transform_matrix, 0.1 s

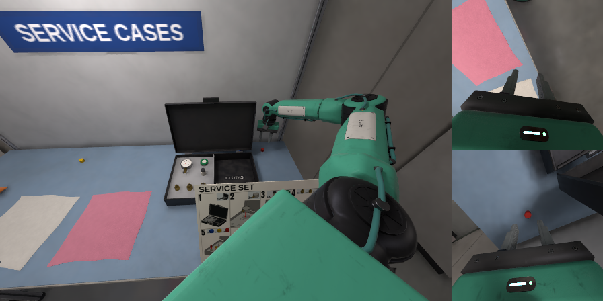R 507 -688 92, -1 0 -100, 81 59 -1, 41. L 546 357 211, 1 0 -100, -30 95 0, 40. Base. Head -40 43. Camera 119 -55 667, 56 -47 -69, -64 -76 0
right matrix: -0.592 0.806 -0.012 0.507 0.806 0.592 0.003 -0.688 0.010 -0.008 -1.000 0.092; gripper: 0.041
left matrix: -0.954 -0.299 0.005 0.546 -0.300 0.954 -0.002 0.357 -0.004 -0.003 -1.000 0.211; gripper: 0.040
base: 0.000 0.000 0.000
head: -0.700 0.751

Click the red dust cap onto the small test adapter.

right matrix: -0.592 0.806 -0.006 0.506 0.806 0.592 -0.002 -0.687 0.002 -0.006 -1.000 0.077
left matrix: -0.954 -0.300 0.005 0.545 -0.300 0.954 -0.004 0.357 -0.004 -0.005 -1.000 0.211
base: 0.000 0.000 0.001
